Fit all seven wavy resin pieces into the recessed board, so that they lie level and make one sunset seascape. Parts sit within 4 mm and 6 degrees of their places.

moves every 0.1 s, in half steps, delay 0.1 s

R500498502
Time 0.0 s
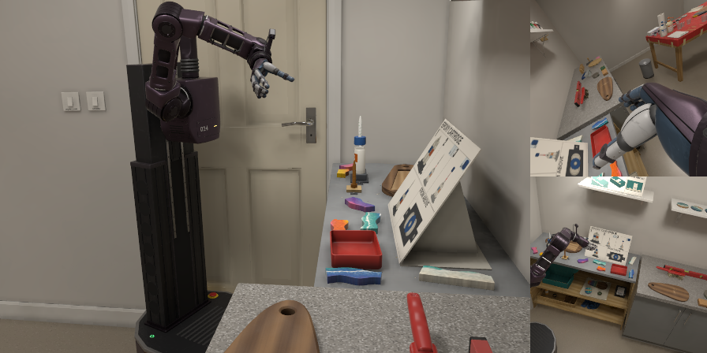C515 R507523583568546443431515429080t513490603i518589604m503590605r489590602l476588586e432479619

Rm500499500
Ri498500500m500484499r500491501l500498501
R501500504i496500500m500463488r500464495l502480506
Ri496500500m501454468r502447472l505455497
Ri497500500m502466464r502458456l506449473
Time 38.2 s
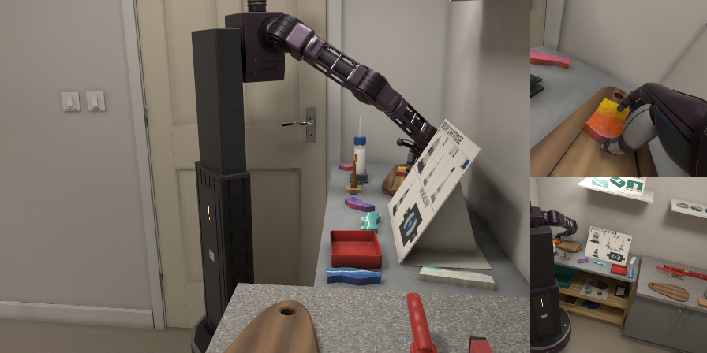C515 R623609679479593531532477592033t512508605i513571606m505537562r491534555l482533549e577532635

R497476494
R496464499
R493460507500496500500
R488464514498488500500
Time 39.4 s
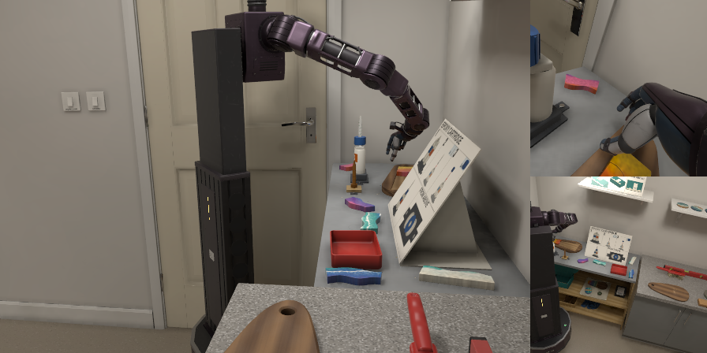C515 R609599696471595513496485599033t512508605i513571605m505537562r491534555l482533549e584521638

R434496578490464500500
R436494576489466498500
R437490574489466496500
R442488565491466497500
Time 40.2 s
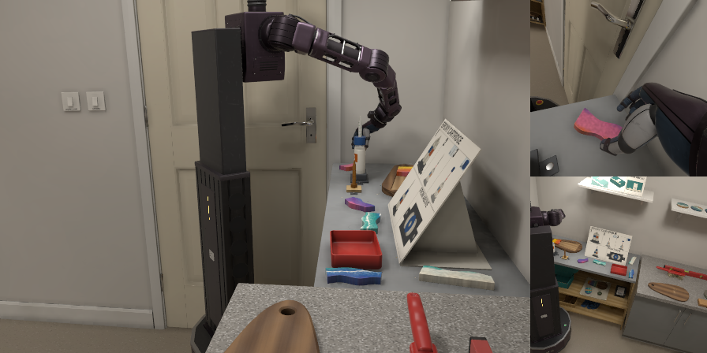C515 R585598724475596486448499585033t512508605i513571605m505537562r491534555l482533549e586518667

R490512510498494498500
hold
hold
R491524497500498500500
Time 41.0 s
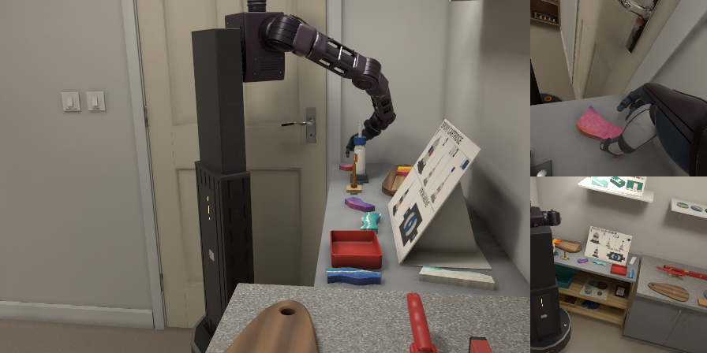C515 R582609725475595483443500582033t512508605i513571605m505537562r491534555l482533549e580527672

R494526499
R498516502t501505500i500495500
R498510502t501503500i500497500
Rt500505500i500495500
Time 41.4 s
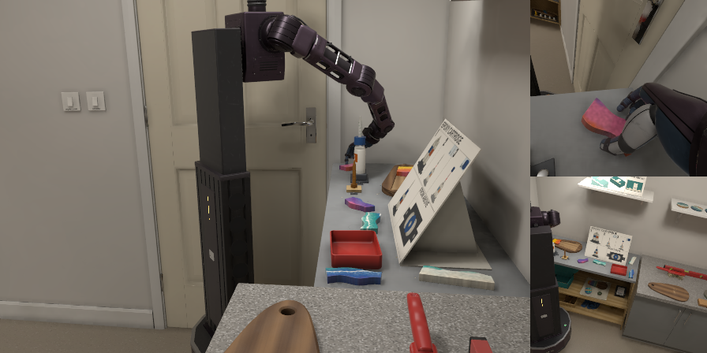C515 R581614724475595483443500582029t513510605i513568606m505537562r491534555l482533549e577530674

Rt499500500i499500500
Rt500504500i500494500
Rt500511500i500488500
Rt500511500i500487500
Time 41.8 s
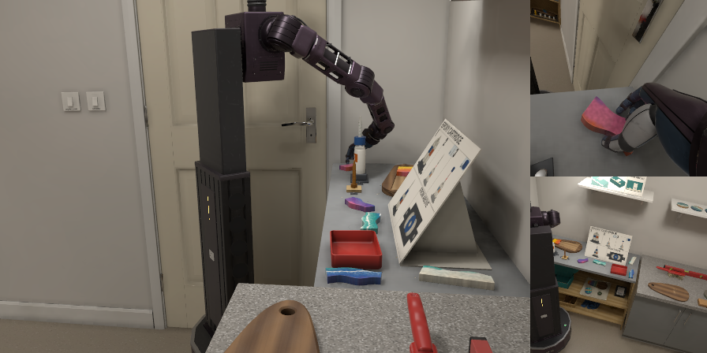C515 R581615724476595483443500582024t513514605i513564606m505537562r491534555l482533549e577531674

Rt500511500i500493500
Rt500502499i500496499
Rt501507498i502490497m500500499r500500499l500500499
Rt501512496i502485495m500500497r500500497l500500498
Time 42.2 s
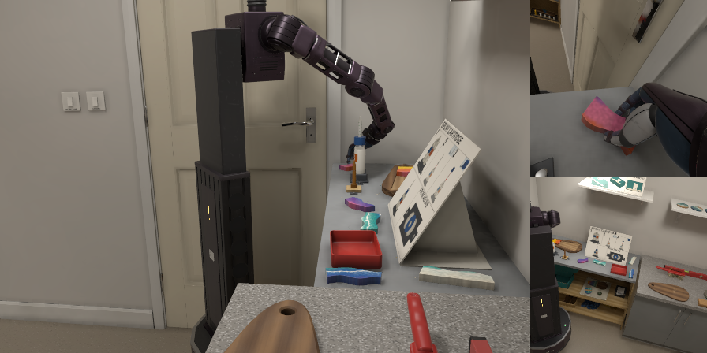C515 R581614724476596483443500582016t512519605i512558606m505537562r491534555l482533549e577530674

Rt501515496l501500498
Rt501516496i502486496m500500497r500500498l501501498
Rm500500497r500500498l501501498
Rr500500498
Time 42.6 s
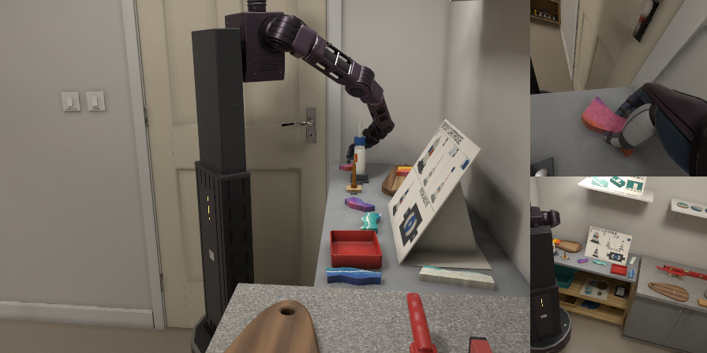C515 R581615724476596483443500582015t512519605i513556605m505537558r492534552l482534547e577531674

Rm500500497r500500498l500500498
hold
Rm500500498r500500498l500500498
R498494500m500500498r500501498
R498490500
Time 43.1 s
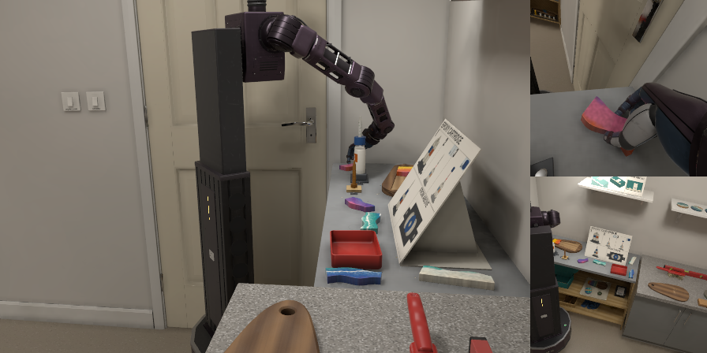C515 R581614724476595483443500582015t512519604i513556605m506537554r492534549l482534544e578530674

R498482502
R498474502m500501499r500501499l500501499
R500464498500496498500
R501458494500490498500
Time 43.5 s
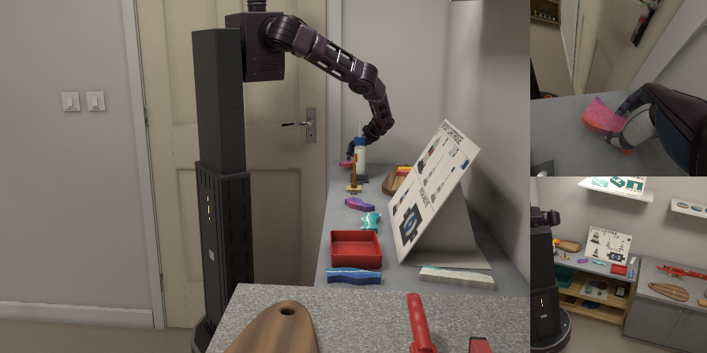C515 R582609724476596483442500582015t512519604i513556605m506538553r492535548l482535543e581526671

R503462491500484498500
R506466489499478496500
R510466486499472494500
R513462484499466492500
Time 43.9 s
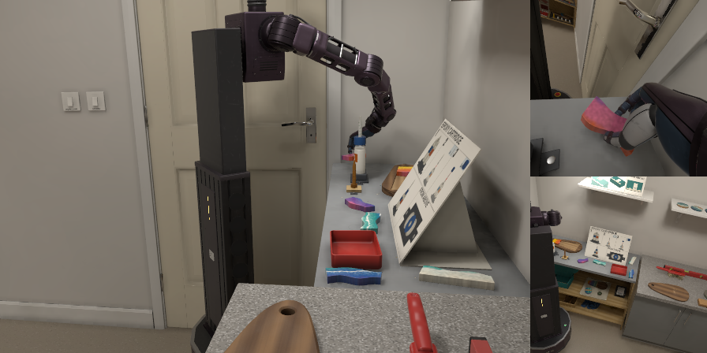C515 R584602721482596480431502572015t512519604i513556605m506538553r492536548l482535543e584520670

R515458481499464492500
R517452481499464494500
R517444483501464494500
R519438483501464494500
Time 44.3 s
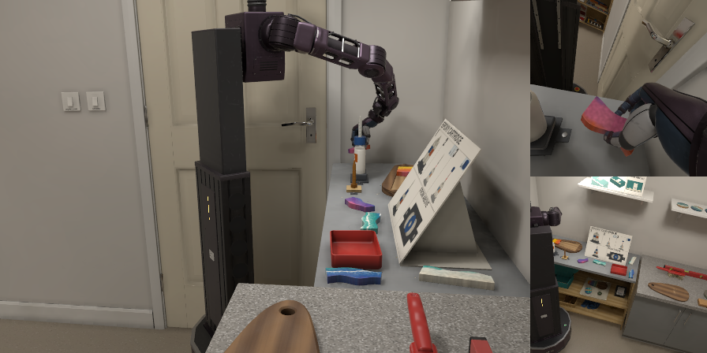C515 R587594718492597476416506554015t512519604i513556605m506538553r492536548l482535543e586514670

R520434484501466494500
R518432485501470494500
R516436487501474494500
R512448490499478496500
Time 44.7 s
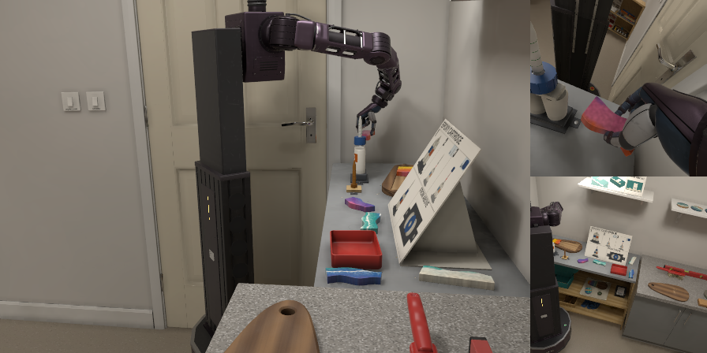C515 R593579714503597477406510532015t512519604i513556605m506538553r492536548l482535543e590501668

R507468495
R500488500500496500500
hold
hold
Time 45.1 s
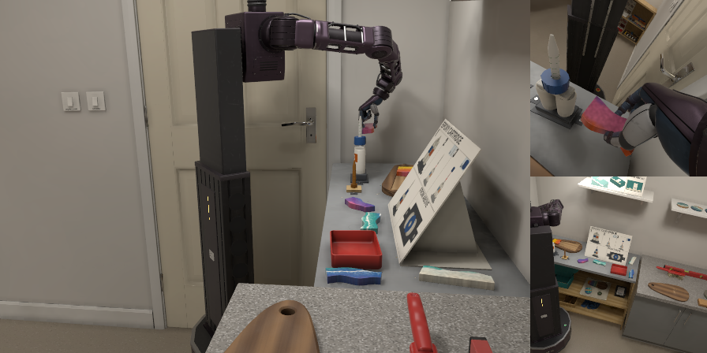C515 R594575713505597478404511526015t512519604i513556605m506538553r492536548l482535543e590499668

R498496500
R498488500e501484504
R496472501e501468504
R496458501e500458502
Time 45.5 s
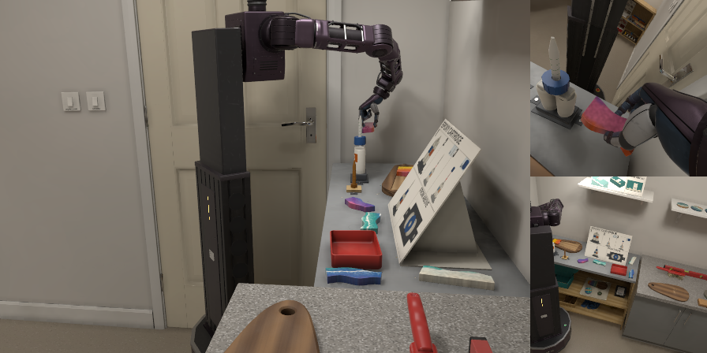C515 R594573713505597478404511526015t512519604i513556605m506538553r492536548l482535543e590498668

R496448501e500452500
R496444501e500450498
R496446501t503515496r500501499e500450500
R498460500e498458502
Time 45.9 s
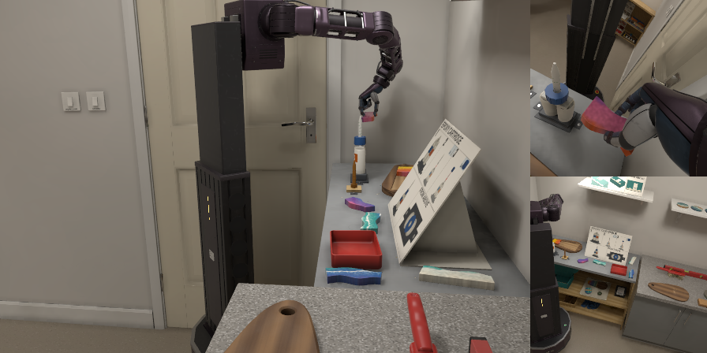C515 R594561713505597477404511526015t513519604i513556605m506538553r492536547l482535543e591485668

R498476502e499474506
hold
Rt500514497
hold
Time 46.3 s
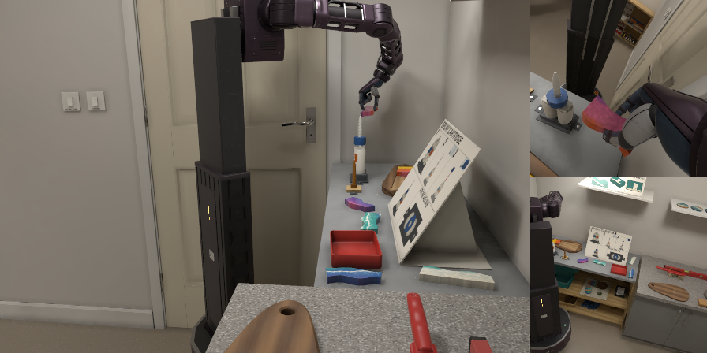C515 R594559713505597477404511526015t514520604i513556605m506538553r492536547l482535543e590482668

hold
hold
R500508478500490498500
R506520452499480496500
